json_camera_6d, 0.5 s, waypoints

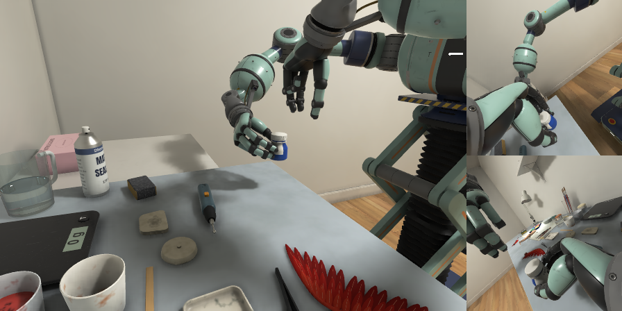R 95 -17 600, 76 57 -33, -55 28 -78, 34, tips 14 20 125, 24 69 125, 6 70 125, -10 43 56. L 143 -95 527, 2 93 36, 28 34 -90, 49, tips 16 -14 125, 23 -78 125, 6 -78 125, -10 -41 61. Camera 283, 1 -94 -34
{"right": {"position": [0.095, -0.017, 0.600], "rotation": [0.350, -0.774, -0.528, -0.553, 0.284, -0.783], "gripper": 0.034, "thumb": [0.014, 0.020, 0.125], "index": [0.024, 0.069, 0.125], "middle": [0.006, 0.070, 0.125], "ring": [-0.010, 0.043, 0.056]}, "left": {"position": [0.143, -0.095, 0.527], "rotation": [0.960, -0.114, 0.254, 0.278, 0.341, -0.898], "gripper": 0.049, "thumb": [0.016, -0.014, 0.125], "index": [0.023, -0.078, 0.125], "middle": [0.006, -0.078, 0.125], "ring": [-0.010, -0.041, 0.061]}}

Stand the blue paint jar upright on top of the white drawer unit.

{"right": {"position": [0.003, -0.043, 0.678], "rotation": [0.240, -0.738, -0.630, -0.826, 0.186, -0.533], "gripper": 0.019, "thumb": [0.017, 0.050, 0.115], "index": [0.022, 0.055, 0.122], "middle": [0.006, 0.058, 0.121], "ring": [-0.010, 0.043, 0.056]}, "left": {"position": [0.168, -0.102, 0.467], "rotation": [0.806, -0.216, 0.552, 0.592, 0.278, -0.756], "gripper": 0.059, "thumb": [0.015, -0.010, 0.124], "index": [0.023, -0.083, 0.125], "middle": [0.006, -0.083, 0.125], "ring": [-0.010, -0.040, 0.065]}}
